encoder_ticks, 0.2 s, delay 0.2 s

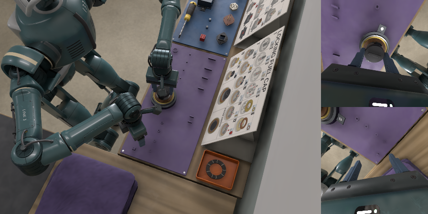R joints 106 56 -102 113 -81 88 6, 419 -238 104, 1 0 -100, 77 -64 0, 81. L joints 91 11 -91 89 -89 89 -3, 438 -22 62, 0 1 -100, -99 -14 0, 53. Torso joints 320. Base. Camera 696 -619 1182, -19 42 -89, 93 36 -3
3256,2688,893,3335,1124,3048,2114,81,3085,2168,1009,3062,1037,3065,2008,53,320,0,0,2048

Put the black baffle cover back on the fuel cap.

3256,2688,892,3335,1123,3047,2114,81,3087,2168,1011,3060,1040,3068,2007,69,320,0,0,2048
